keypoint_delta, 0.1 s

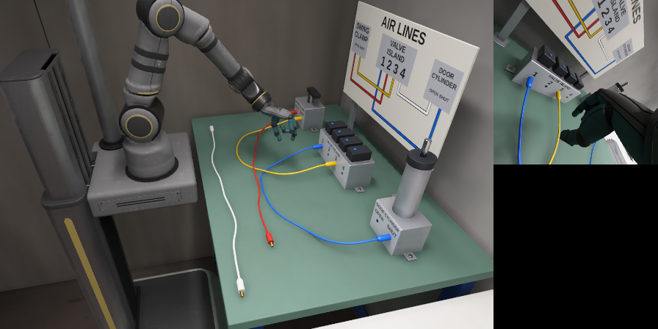R 118 538 906, 20 96 -19, 88 -26 -40, 18, tips 13 18 105, 12 61 105, 5 36 62. Base. Camera 655, 0 58 82, 100 0 0

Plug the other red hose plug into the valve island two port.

R505503482488493464492494475t500500500i500499500m500500499
